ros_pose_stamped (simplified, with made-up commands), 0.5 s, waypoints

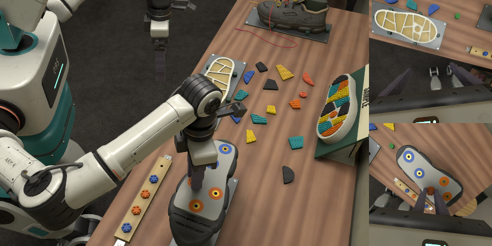R 507 -290 194, 0 0 -100, 20 -98 0, 24. L 418 137 185, 0 0 -100, 0 -100 0, 128. Base. Camera 463 -767 897, 2 68 -74, 100 -1 2
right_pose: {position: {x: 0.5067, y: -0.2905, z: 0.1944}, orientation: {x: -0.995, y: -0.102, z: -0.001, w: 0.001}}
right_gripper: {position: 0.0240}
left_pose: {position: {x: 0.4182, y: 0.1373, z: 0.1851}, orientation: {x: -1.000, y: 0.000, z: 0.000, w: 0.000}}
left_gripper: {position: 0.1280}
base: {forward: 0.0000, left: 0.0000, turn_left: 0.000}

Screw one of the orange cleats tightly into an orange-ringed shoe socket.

right_pose: {position: {x: 0.5072, y: -0.2903, z: 0.1940}, orientation: {x: -0.888, y: 0.460, z: -0.001, w: 0.000}}
right_gripper: {position: 0.0159}
left_pose: {position: {x: 0.4184, y: 0.1376, z: 0.1861}, orientation: {x: -1.000, y: 0.000, z: -0.002, w: 0.000}}
base: {forward: -0.0001, left: 0.0000, turn_left: 0.000}
